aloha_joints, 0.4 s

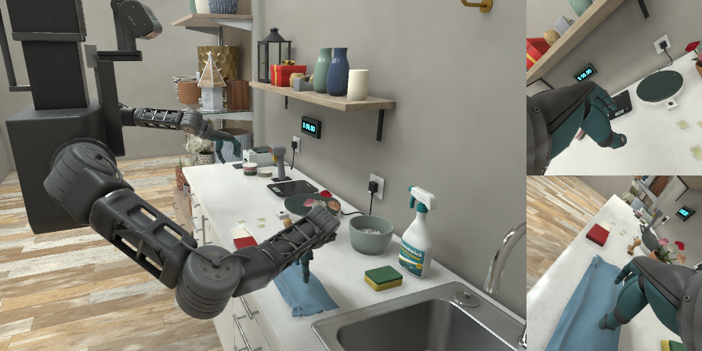R joints 49 46 -56 84 92 -66 -55, 560 -203 973, 0 -1 -100, 19 98 -1, 51, tips 15 0 125, 15 88 125, 6 43 75, -10 40 66. L joints 55 88 -58 128 42 -59 64, 521 380 1154, 26 5 -96, -95 -18 -26, 52, tips 15 -13 124, 21 -80 126, 4 -80 126, -13 -81 121. Torso joints 457. Base. Camera 134 -1006 1571, 34 88 -33, 93 -36 0
[0.967, 1.532, -1.006, 2.241, 0.735, -1.035, 1.123, 0.54, 0.015, -0.013, 0.124, 0.021, -0.080, 0.126, 0.004, -0.080, 0.126, -0.013, -0.081, 0.121, 0.864, 0.795, -0.979, 1.473, 1.603, -1.156, -0.957, 0.53, 0.015, 0.000, 0.125, 0.015, 0.088, 0.125, 0.006, 0.043, 0.075, -0.010, 0.040, 0.066, 0.457, 0.000, 0.000, 0.000]

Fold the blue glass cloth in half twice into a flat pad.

[0.967, 1.532, -1.006, 2.242, 0.735, -1.035, 1.123, 0.54, 0.015, -0.013, 0.124, 0.021, -0.080, 0.126, 0.004, -0.081, 0.125, -0.013, -0.081, 0.121, 0.863, 0.741, -0.987, 1.390, 1.636, -1.203, -1.105, 0.35, 0.015, 0.015, 0.124, 0.016, 0.073, 0.125, 0.006, 0.043, 0.073, -0.010, 0.040, 0.065, 0.457, 0.000, 0.000, 0.000]
